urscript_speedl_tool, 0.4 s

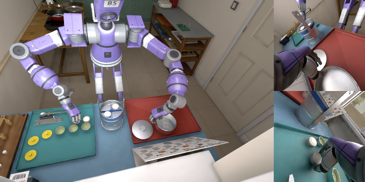R -323 852 489, -9 96 -28, 83 -9 -55, 23, tips 15 19 124, 15 72 125, 7 43 74, -10 40 66. L 213 786 496, 18 98 0, 98 -18 2, 22, tips 15 -28 124, 21 -66 125, 4 -65 125, -12 -66 122. Base. Camera 879, 7 73 68, 99 -10 0

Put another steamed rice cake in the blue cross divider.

speedl(in_tool([-0.012, 0.015, -0.064, 0.04, -0.01, 0.13]), a=5) # right
rq_move(236) # right
set_thumb([0.002, 0.010, -0.001]) # right
set_index([0.001, -0.008, 0.000]) # right
set_middle([0.000, 0.000, -0.009]) # right
set_ring([0.000, 0.000, -0.007]) # right
speedl(in_tool([0.000, 0.000, 0.000, 0.00, 0.00, 0.00]), a=5) # left
rq_move(197) # left
set_thumb([0.000, 0.000, 0.000]) # left
set_index([0.000, 0.000, 0.000]) # left
set_middle([0.000, 0.000, 0.000]) # left
set_ring([0.000, 0.000, 0.000]) # left
set_base([0.000, 0.000, 0.000])
